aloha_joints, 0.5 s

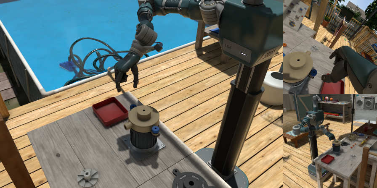R joints 60 74 -71 131 40 -55 70, 495 -181 249, 17 20 -97, 98 2 17, 43, tips 15 5 125, 15 82 126, 6 44 75, -10 40 66, -22 39 60. Torso joints 782. Base. Camera 908 528 856, -44 -65 -62, -82 57 0
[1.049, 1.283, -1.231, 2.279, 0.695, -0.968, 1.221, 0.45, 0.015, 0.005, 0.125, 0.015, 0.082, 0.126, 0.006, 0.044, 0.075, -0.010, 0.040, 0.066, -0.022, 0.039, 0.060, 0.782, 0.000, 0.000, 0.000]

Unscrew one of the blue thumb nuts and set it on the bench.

[1.059, 1.045, -1.301, 2.237, 0.657, -1.325, 1.222, 0.15, 0.016, 0.022, 0.124, 0.016, 0.066, 0.124, 0.006, 0.044, 0.075, -0.010, 0.040, 0.066, -0.021, 0.039, 0.059, 0.782, 0.000, 0.000, 0.000]
